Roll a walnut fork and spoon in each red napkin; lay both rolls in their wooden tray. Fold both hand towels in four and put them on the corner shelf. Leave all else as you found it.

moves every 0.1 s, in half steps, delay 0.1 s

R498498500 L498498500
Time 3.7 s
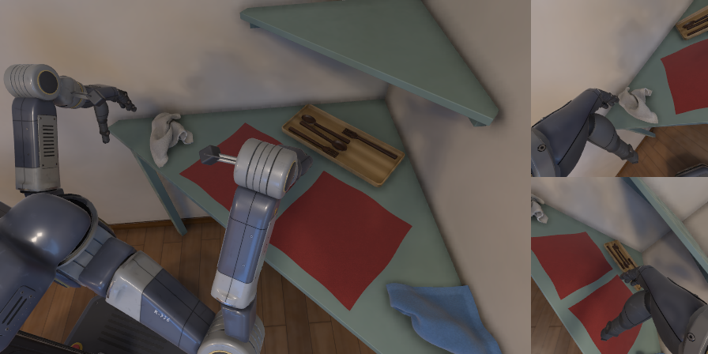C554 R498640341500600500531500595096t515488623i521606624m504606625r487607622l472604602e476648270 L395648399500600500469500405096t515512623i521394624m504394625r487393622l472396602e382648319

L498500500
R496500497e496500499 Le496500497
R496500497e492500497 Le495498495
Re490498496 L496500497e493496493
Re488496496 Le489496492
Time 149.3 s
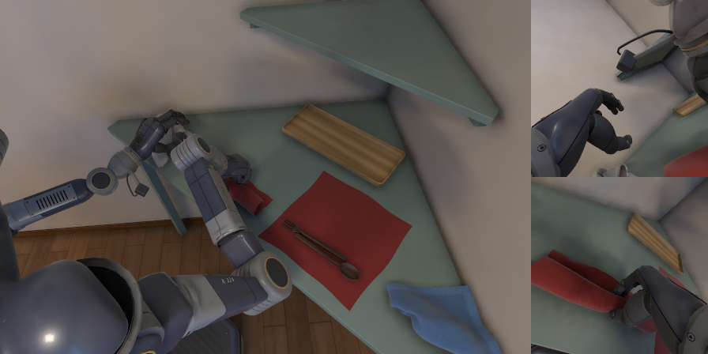C554 R465689378493599492571511569017t513522625i525553626m507555626r490543556l478542551e487655296 L431664404557550565467587463050t515486624i523421626m506420625r490459566l479461560e324660323

R512478514488498510500
R514476516486498512500
R517474519486498514500
R521472522486498514500e511462534
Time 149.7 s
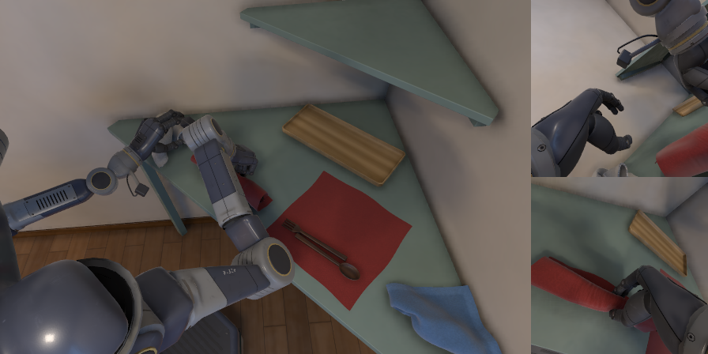C554 R468685382485597483569523569017t513522625i525553626m507555626r490543556l478542551e488650302 L431664404557550565467587463050t515486624i523421626m506420625r490459566l479461560e324660323

R521470522486498514500e511458536
R521468522486498514500
R519472519486498514500
R518476517486498514500
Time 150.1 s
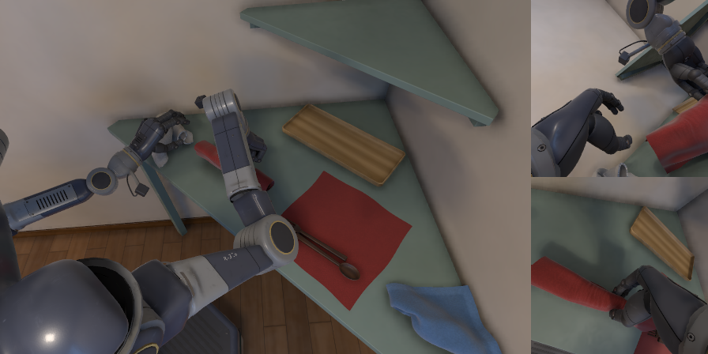C554 R472678387475592471564538566017t513522625i525553626m507555626r490543556l478542551e490642309 L431664404557550565467587463050t515486624i523421626m506420625r490459566l479461560e324660323

R516478515488498512500
R514478514490498513500
R512480512488498512500
R512482512488498510500
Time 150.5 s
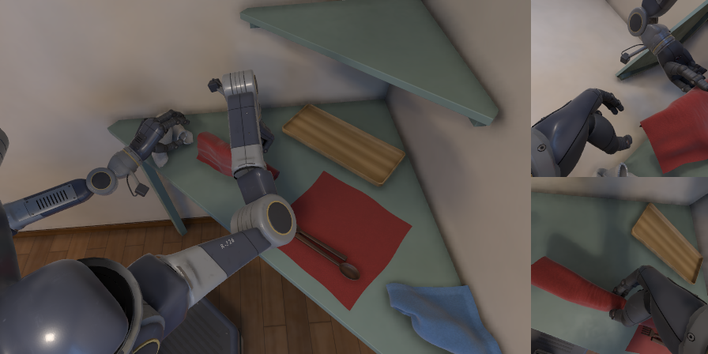C554 R475673390466586462559551563017t513522625i525553626m507555626r490543556l478542551e489634316 L431664404557550565467587463050t515486624i523421626m506420625r490459566l479461560e324660323

R512484512488500510500
R511484510488500512500
R509484509488498512500
R509486507490498511500
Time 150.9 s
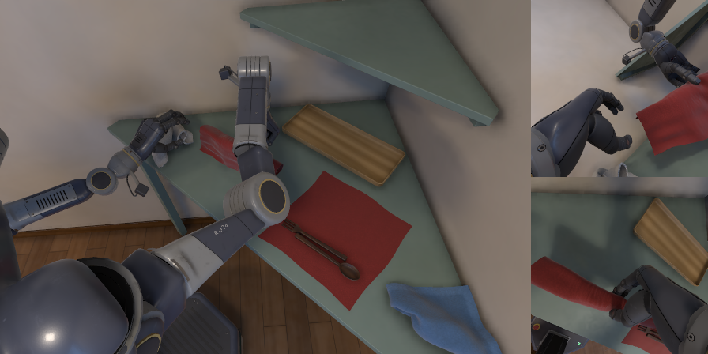C554 R477670392459578453553562558017t513522625i525553626m507555626r490543556l478542551e486627322 L431664404557550565467587463050t515486624i523421626m506420625r490459566l479461560e324660323

R507488507490498511500
R505490505490500511500
hold
hold
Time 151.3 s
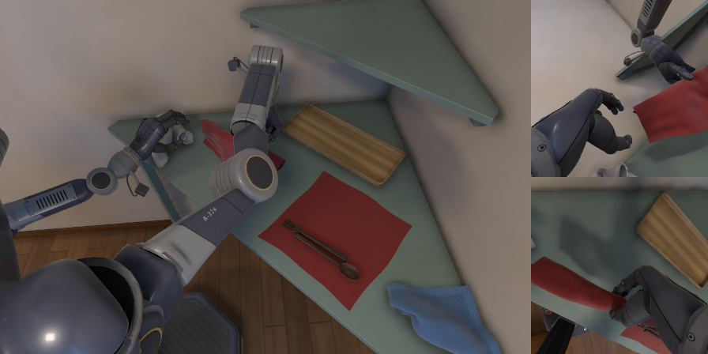C554 R478667394453571447547570553017t513522625i525553626m507555626r490543556l478542551e481618329 L431664404557550565467587463050t515486624i523421626m506420625r490459566l479461560e324660323

R501498496500500500500
hold
hold
hold
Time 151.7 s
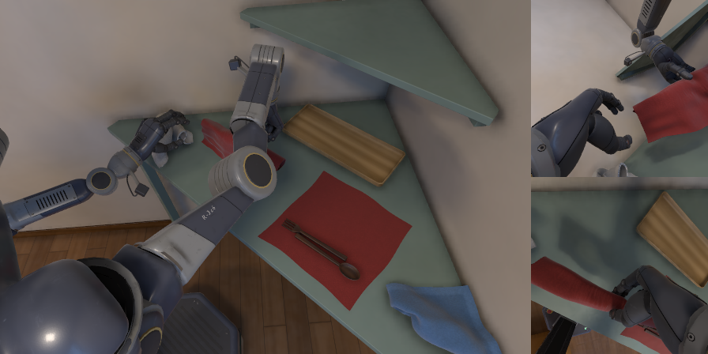C554 R478667394453571447547570553017t513522625i525553626m507555626r490543556l478542551e481617329 L431664404557550565467587463050t515486624i523421626m506420625r490459566l479461560e324660323

hold
hold
hold
hold
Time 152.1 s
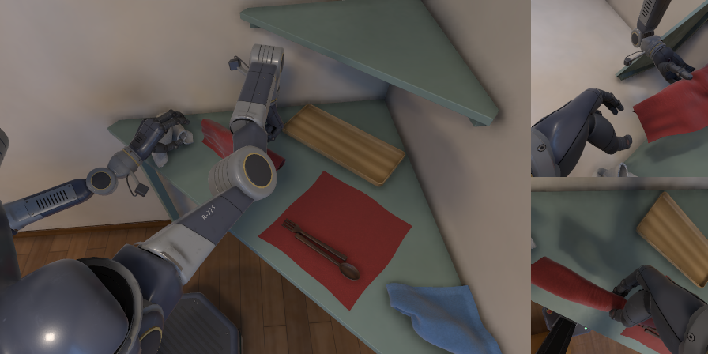C554 R478667394453571447547570553017t513522625i525553626m507555626r490543556l478542551e481617329 L431664404557550565467587463050t515486624i523421626m506420625r490459566l479461560e324660323

hold
hold
L505498495
L509496493
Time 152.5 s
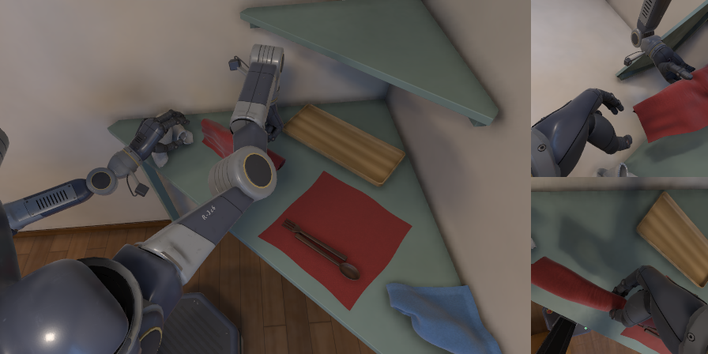C554 R478667394453571447547570553017t513522625i525553626m507555626r490543556l478542551e481617329 L431664404557550565467587463050t515486624i523421626m506420625r490459566l479461560e324660323

L509496491
L509496491
L509496491
L509496491
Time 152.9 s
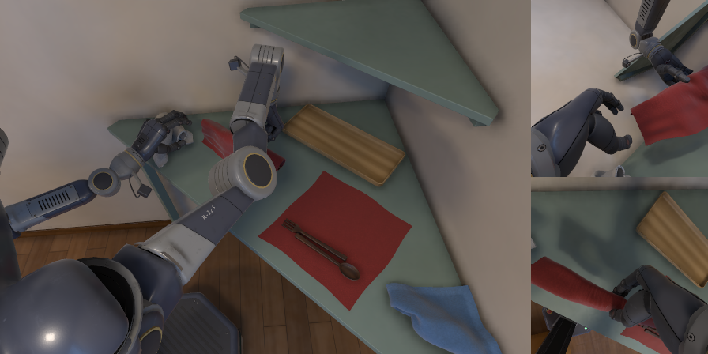C554 R478667394453571447547570553017t513522625i525553626m507555626r490543556l478542551e481617329 L433663403557550565467587462050t515486624i523421626m506420625r490459566l479461560e326661322

L507496491
L507496491
L509496491
L509496491
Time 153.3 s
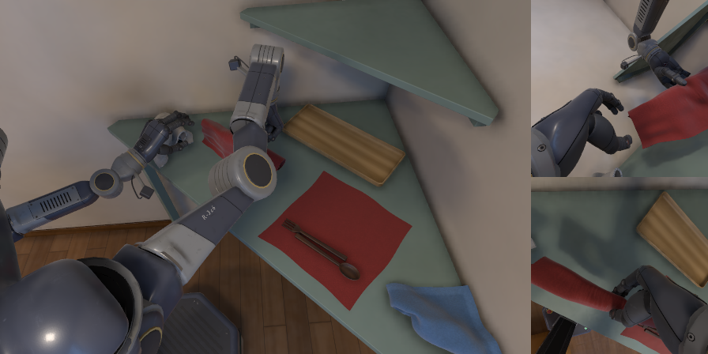C554 R478667394453571447547570553017t513522625i525553626m507555626r490543556l478542551e481617329 L434663402557550565467587463050t515486624i523421626m506420625r490459566l479461560e328662321

L509496491
L509498491
L509498491
L509498491
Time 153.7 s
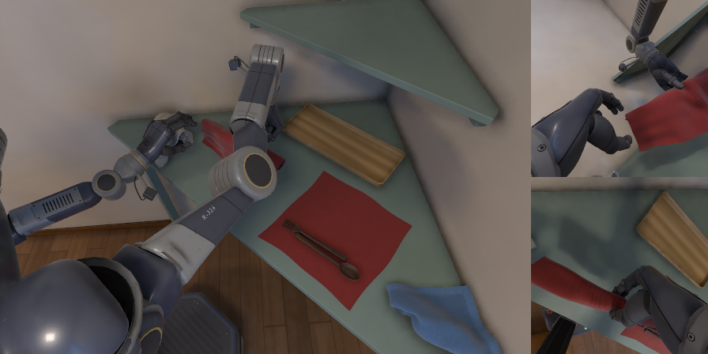C554 R479667394453571447547570553017t513522625i525553626m507555626r490543556l478542551e481617329 L437662401557550565467587463050t515486624i523421626m506420625r490459566l479461560e330663321

L509496491
L507496493
L509496491
L509498491
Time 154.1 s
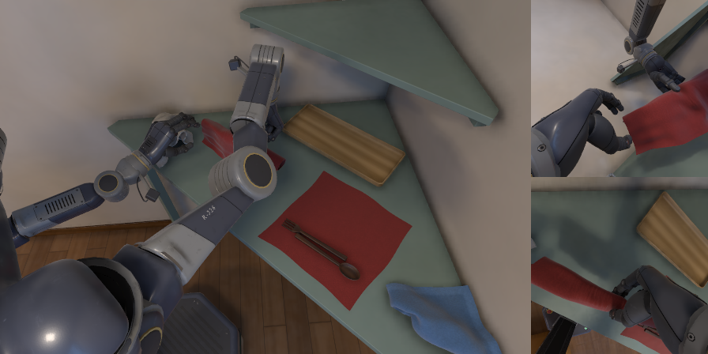C554 R479667394453571447547570553017t513522625i525553626m507555626r490543556l478542551e481617329 L439662399557550565467587463050t515486624i523421626m506420625r490459566l479461560e331664320

L509498493
L509498493
L509496491
L509496491
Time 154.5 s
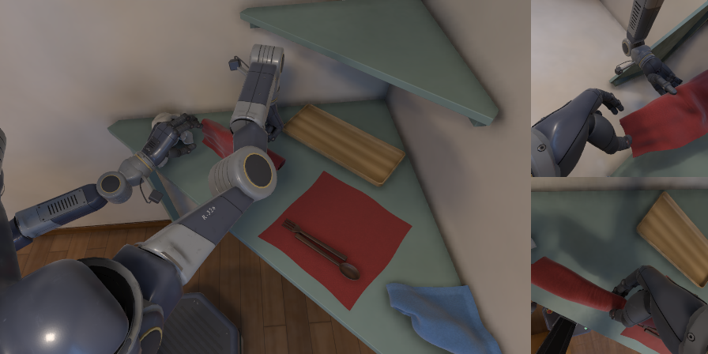C554 R479667394453571447547570553017t513522625i525553626m507555626r490543556l478542551e481617329 L441661398557550565467587463050t515486624i523421626m506420625r490459566l479461560e333665320

L509498491
L509498493
L509498493
L509498493
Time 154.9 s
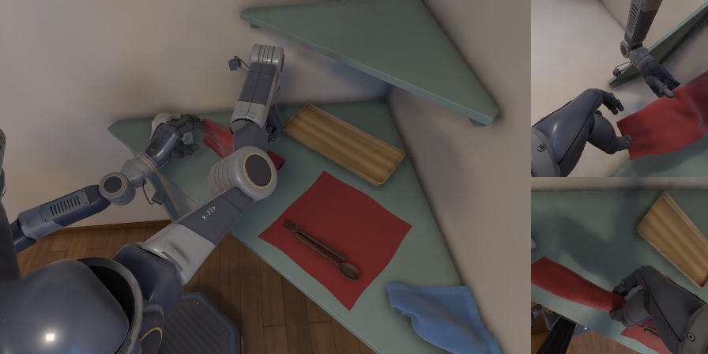C554 R479667394453571447547570553017t513522625i525553626m507555626r490543556l478542551e481617329 L443661397557550565467587463050t515486624i523421626m506420625r490459566l479461560e335666320

L509498493
L509498491
L509498491
L509498493
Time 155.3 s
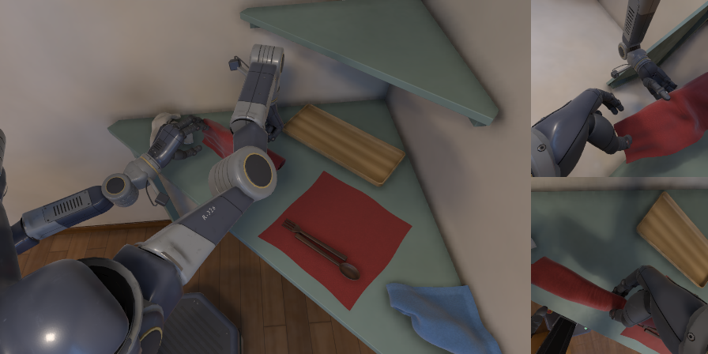C554 R479667394453571447547570553017t513522625i525553626m507555626r490543556l478542551e481617329 L445661396557550565467587463050t515486624i523421626m506420625r490459566l479461560e336666321

L511498496
L511498494
L511498494
L509498493
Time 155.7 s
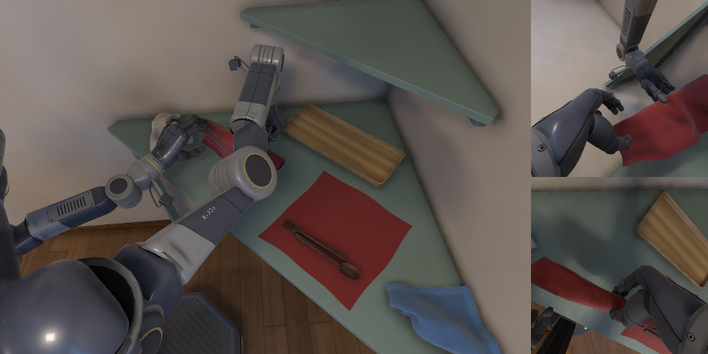C554 R479667394453571447547570553017t513522625i525553626m507555626r490543556l478542551e481617329 L448661395557550565467587463050t515486624i523421626m506420625r490459566l479461560e338667321

L509498493
L511498494
L511498496
L511498496
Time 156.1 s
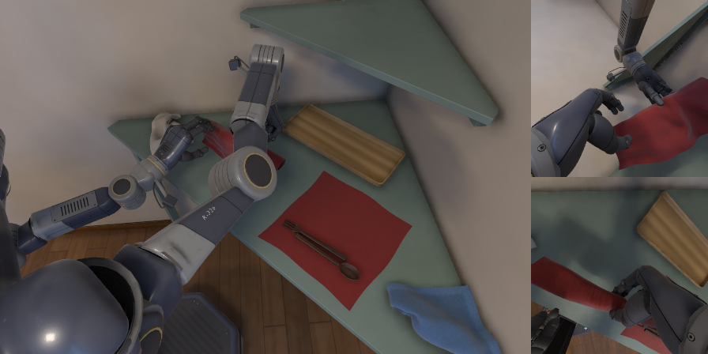C554 R479667394453571447547570553017t513522625i525553626m507555626r490543556l478542551e481617329 L451660394557550565467587463050t515486624i523421626m506420625r490459566l479461560e340668322

L511500496
L511500496
L510498498
L510498498
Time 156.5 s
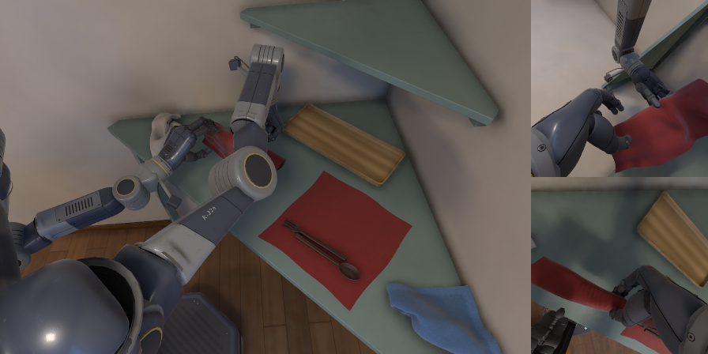C554 R479667394453571447547570553017t513522625i525553626m507555626r490543556l478542551e481617329 L453661393557550565467587463050t515486624i523421626m506420625r490459566l479461560e342669323

L510500498
L510500500
L510500500
L508502499
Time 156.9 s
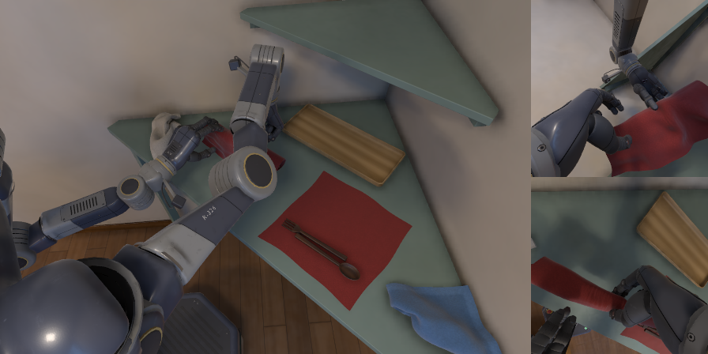C554 R479667394453571447547570553017t513522625i525553626m507555626r490543556l478542551e481617329 L455661394557550565467587463050t515486624i523421626m506420625r490459566l479461560e344670324

L508502499
L510502500
L510502500
L510502500
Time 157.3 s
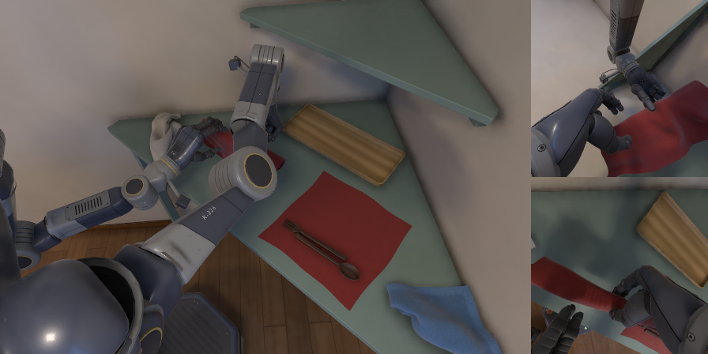C554 R479667394453571447547570553017t513522625i525553626m507555626r490543556l478542551e481617329 L458661394557550565467587463050t515486624i523421626m506420625r490459566l479461560e346671324

L510502502
L510502502
L508504501
L508504501
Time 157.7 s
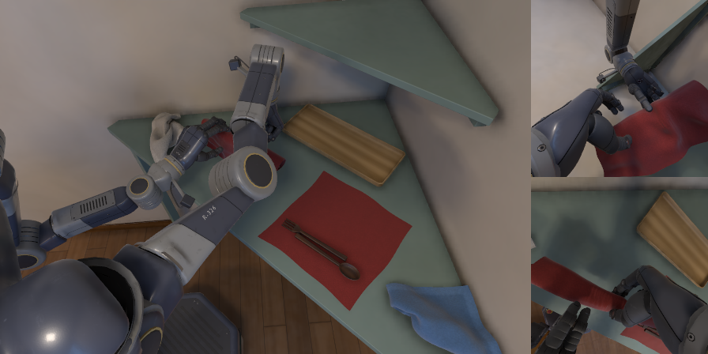C554 R479667394453571447547570553017t513522625i525553626m507555626r490543556l478542551e481617329 L460662395557550565467587463050t515486624i523421626m506420625r490459566l479461560e349672325

L510504504
L510504504
L508504503
L506504503
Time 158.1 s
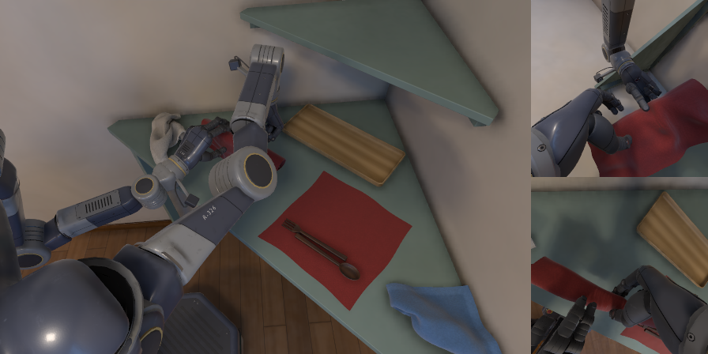C554 R479667394453571447547570553017t513522625i525553626m507555626r490543556l478542551e481617329 L462663396557550565467587463050t515486624i523421626m506420625r490459566l479461560e351672326

L508504503
L508504503
L508504503
L505504505
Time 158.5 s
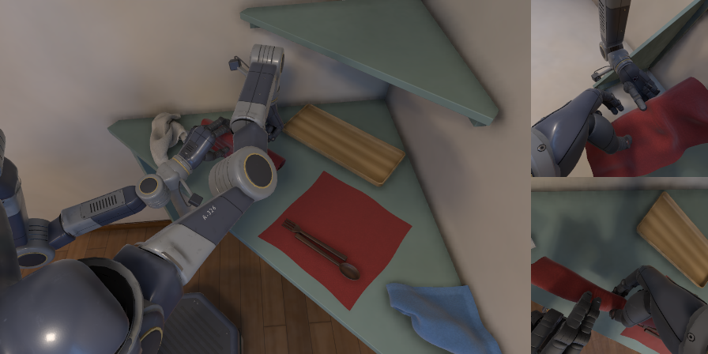C554 R479667394453571447547570553017t513522625i525553626m507555626r490543556l478542551e481617329 L464665397557550565467587463050t515486624i523421626m506420625r490459566l479461560e353673327

L505504505
L505504505
L505504505
L504504503
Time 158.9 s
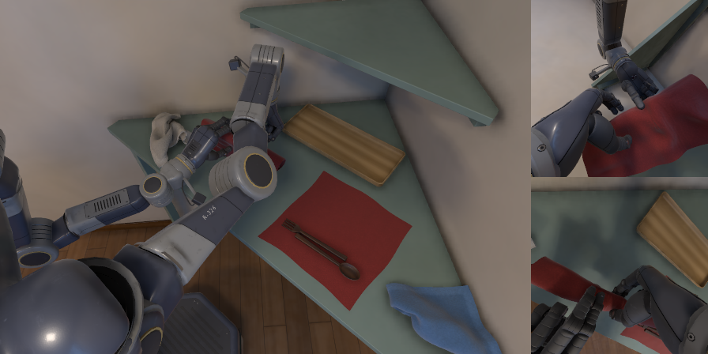C554 R479667394453571447547570553017t513522625i525553626m507555626r490543556l478542551e481617329 L465666398557550565467587463050t515486624i523421626m506420625r490459566l479461560e354673327

hold
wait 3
Lt500495500i500505500m500505500
hold
Lt500495500i500505500m500505500
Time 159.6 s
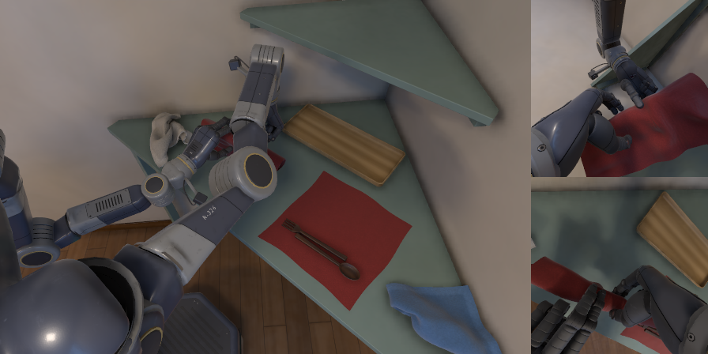C554 R479667394453571447547570553017t513522625i525553626m507555626r490543556l478542551e481617329 L466666399557550565467587463050t515486624i523421626m506420625r490459566l479461560e355673328

Lt500496500i500506500m500505500
Lt500496500i500506500m500505500
Li500506500m500505500
Lt500496500i500506500m500505500
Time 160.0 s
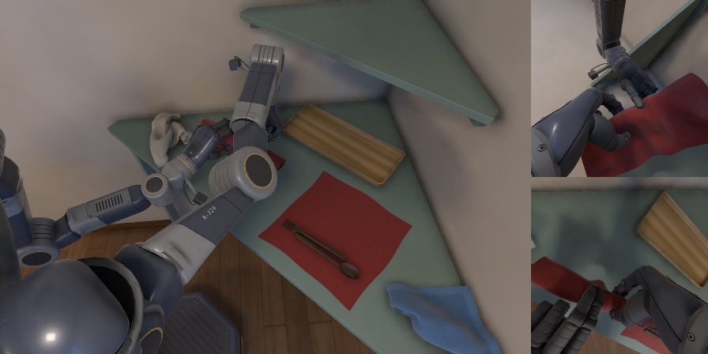C554 R479667394453571447547570553017t513522625i525553626m507555626r490543556l478542551e481617329 L466666399557550565467587463036t515479624i523430626m506428625r490459566l479461560e355673328

Li500506500m500505500
Lt500496500i500506500m500505500
Lt500496500i500506500m500505500
Lt500496500i500506500m500505500
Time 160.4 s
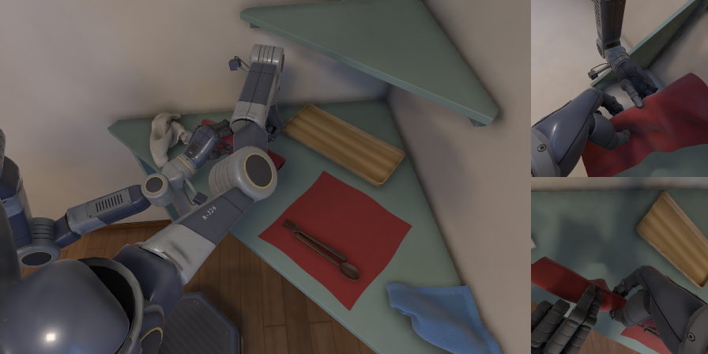C554 R479667394453571447547570553017t513522625i525553626m507555626r490543556l478542551e481617329 L466666399557550565467587463025t515476624i523437626m506434625r490459566l479461560e355673328

Lt500496500i500507499m500505500
Lt500496500i500507499m500505500
Lt500495500i500507499m500505500
Lm500505500
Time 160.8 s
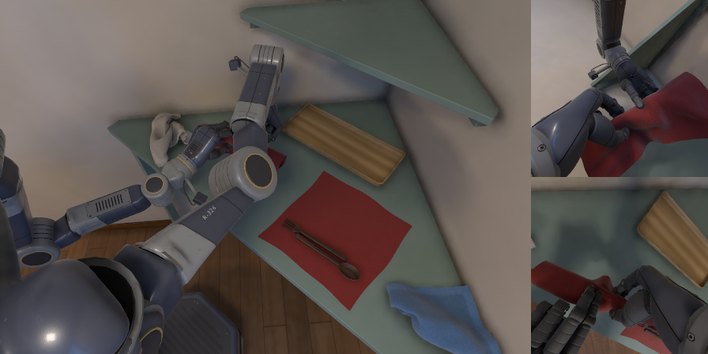C554 R479667394454571447547570553017t513522625i525553626m507555626r490543556l478542551e481617329 L466666399557550565467587463016t516472624i524442626m506440625r490459566l479461560e355673328

Lt499494500i499502499m500505500
Lt499497500m500506500
Lm500506499
Lt500497499m500508499
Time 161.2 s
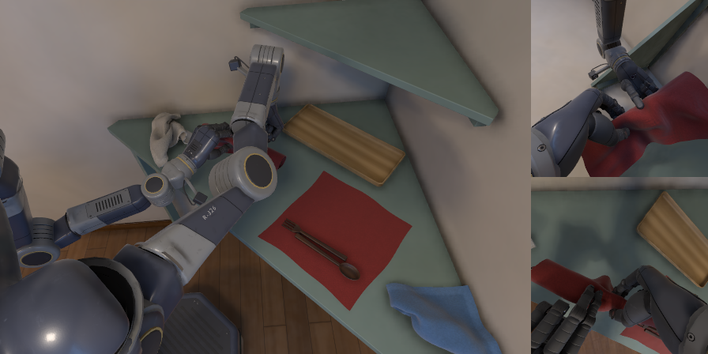C554 R479667394454571447547570553017t513522625i525553627m507555626r490543556l478542551e481617329 L466666399557550565467587463014t515472626i524442626m506444627r490459566l479461560e355673328

Lt500490498i500504499m500505498
Lt501484496i499506498m499506496r500500498l500500498
Lt501478494i499509497m499509494r500500497
Lt501478494i498509497l501500497
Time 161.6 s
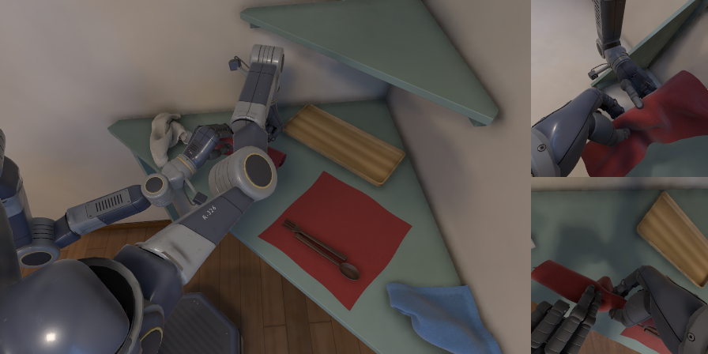C554 R479667394454571447547570553017t514522625i525553627m507555626r490543556l478542551e481617329 L466666399557550565467587463014t515473626i524443626m507445627r490459566l479461560e355673328

Lr500500497
R499498496 Lr500500497l501499497
hold
Lr500500497l500500498
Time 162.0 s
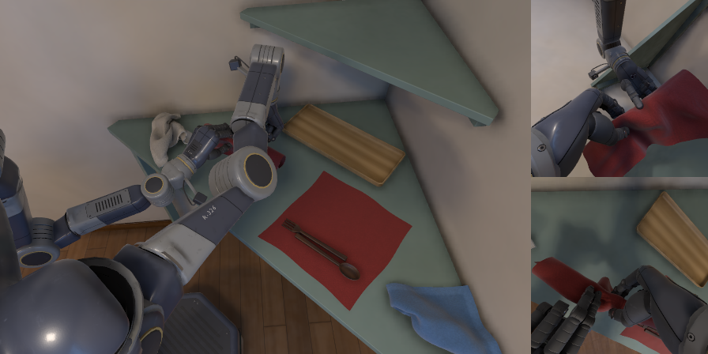C554 R479667394453571447547570553017t514523625i525554627m507555626r490543556l478542551e481617329 L466666399557550565467587463011t515470625i524444626m507445626r490460562l479461556e355673328

Ll500500498
Lr500499497l500500498
Ll500499498
Lr500499498l500499498
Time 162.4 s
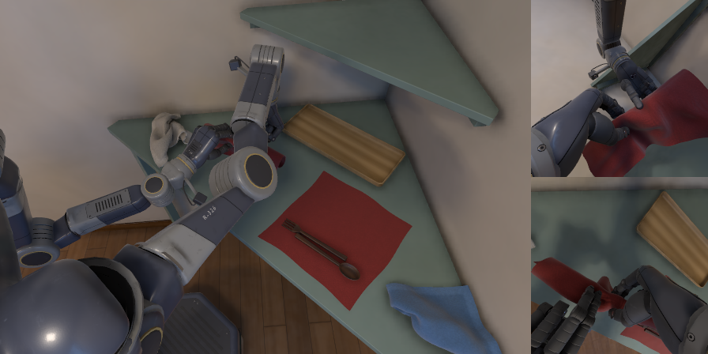C554 R479667394453571447547570553017t515523625i525554627m507555626r490543556l478542551e481617329 L466666399557550565467587463011t515470625i524444626m507445626r490460559l479460553e355673328

Lr499499498
Ll500499499
Lr499499499
Lr500498499
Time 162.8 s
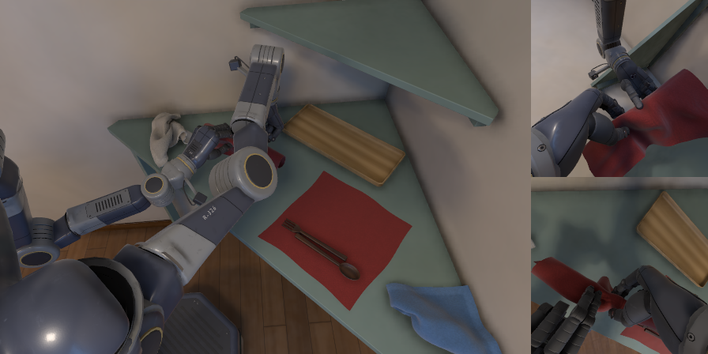C554 R479667394453571447547570553017t515523625i525554627m507555626r490543556l478542551e481617329 L466666399557550565467587463011t515470625i524444626m507445626r490458557l478459551e355673328

hold
Rm499491496
Rt501517496i497493497m499494497r500500501l500500501
Rt501507498i499505500m500506499r500499502l500500503
Rt500497499i500517499m500515499r500499505l501498506
Rt500493500i501523500m500518500r500498508l501498507
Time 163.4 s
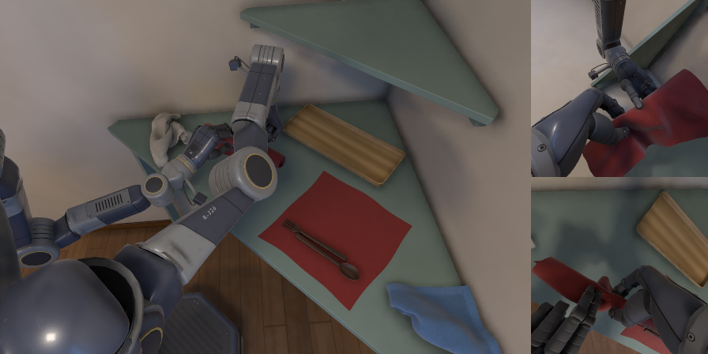C554 R479667394453571447547570553018t515524625i525556627m507556626r490543557l478542552e481617329 L466666399557550565467587463011t515470625i524444626m507445626r490457556l478458551e355673328

Rt500490500i499516498m499518499
Rt500495500i499509499m499510500l500499503
Rr500500502
Rr500499501
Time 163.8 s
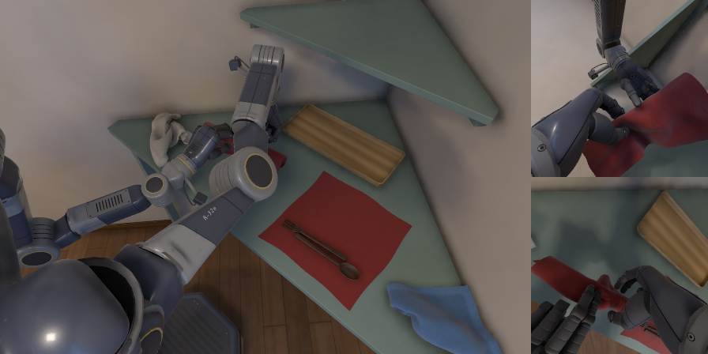C554 R479667394453571447547570553043t515517624i524575626m506575625r490541564l479539559e481617329 L466666399557550565467587463011t515470625i524444626m507445626r490457556l478458551e355673328

hold
hold
hold
hold
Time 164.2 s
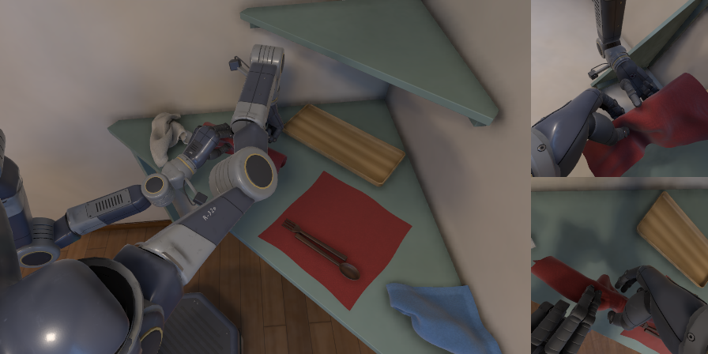C554 R479667394453571447547570553046t515517624i524577625m506577626r490540566l478539559e481617329 L466666399557550565467587463011t515470625i524444626m507445626r490457556l478458551e355673328

hold
hold
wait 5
R505494505505498497500
R512488512507498493500
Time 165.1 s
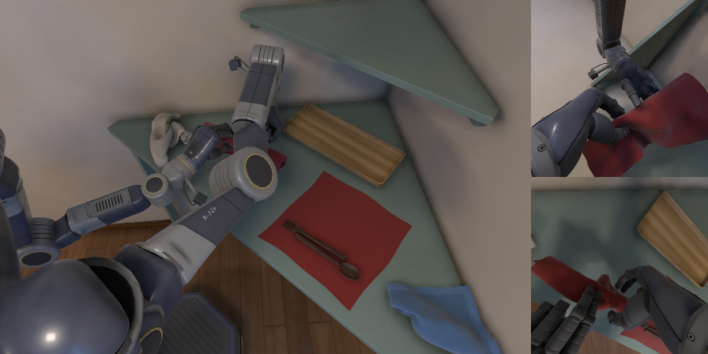C554 R479667394453571447547570553045t515517624i524577625m506577626r490540566l478539559e481617329 L466666399557550565467587463011t515470625i524444626m507445626r490457556l478458551e355673328

R514486512509500491500
R510484512511500492500
R509482509511500492500
R507480505510500489500
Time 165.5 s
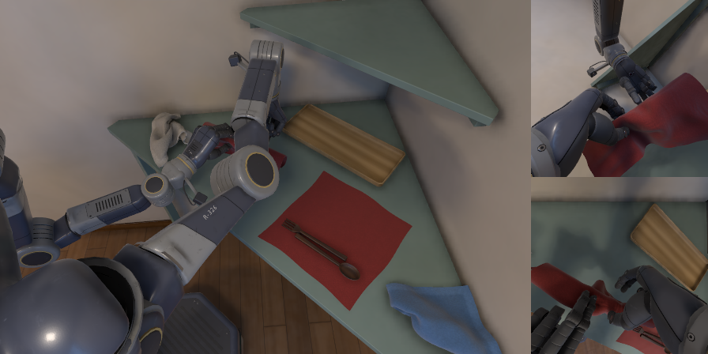C554 R481665397457576451550565557045t515517624i524577625m506577626r490540566l478539559e482616329 L466666399557550565467587463011t515470625i524444626m507445626r490457556l478458551e355673328

R506476499512500488500
R505470495514500488500
R510464489516500486500
R510462487516500486500 L500498498
